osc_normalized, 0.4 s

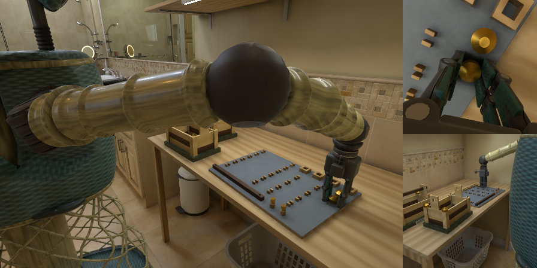R 858 -411 32, 0 0 -100, 44 -90 0, 29. Base. Camera 283 -859 491, 27 89 -36, 95 -30 -3

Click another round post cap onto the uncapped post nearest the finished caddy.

[-0.001, -0.002, 0.026, 0.000, 0.000, 0.000, 1.00, 0.000, 0.000, 0.000]
